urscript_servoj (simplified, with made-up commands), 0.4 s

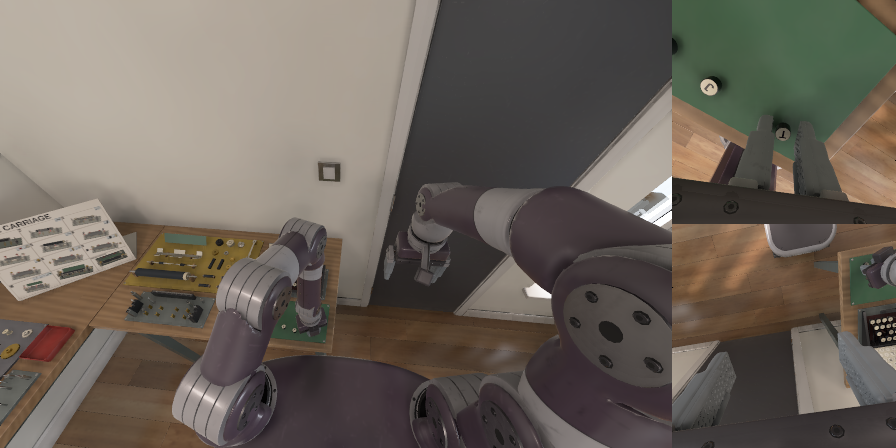R joints -11 -6 9 123 0 55 11, 322 -140 442, 0 0 -100, 0 100 0, 94. L joints -17 55 40 98 1 -13 -141, 308 115 27, 0 0 -100, 38 -92 -1, 22. Torso joints 864. Base. Camera 21 7 931, 67 6 -74, 9 -100 0
right: servoj([-0.1877, -0.1076, 0.1531, 2.1447, -0.0002, 0.9524, 0.1877])
right: rq_move(0)
left: servoj([-0.2937, 0.9559, 0.7041, 1.7059, 0.0135, -0.2209, -2.4668])
left: rq_move(195)
set_torso([0.864])
set_base([0.000, 0.000, 0.0000])

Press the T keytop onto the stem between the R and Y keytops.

left: servoj([-0.2966, 0.9642, 0.7041, 1.6981, 0.0171, -0.2210, -2.4701])
set_base([0.000, 0.000, -0.0001])
